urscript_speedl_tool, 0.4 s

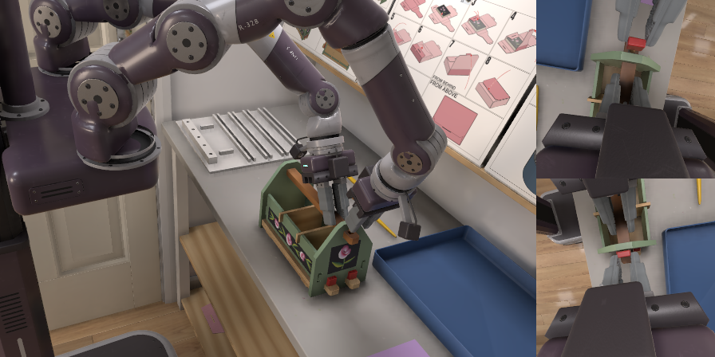R 198 550 749, -18 90 40, 90 -1 45, 17. L 169 588 810, 21 87 -45, -90 0 -43, 19. Base. Camera 734, 4 53 85, 100 -7 0

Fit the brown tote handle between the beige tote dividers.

speedl(in_tool([-0.013, -0.001, 0.027, 0.00, 0.00, 0.00]), a=5) # right
rq_move(255) # right
speedl(in_tool([0.000, 0.000, 0.000, 0.00, 0.00, 0.00]), a=5) # left
rq_move(255) # left
set_base([0.000, 0.000, 0.000])
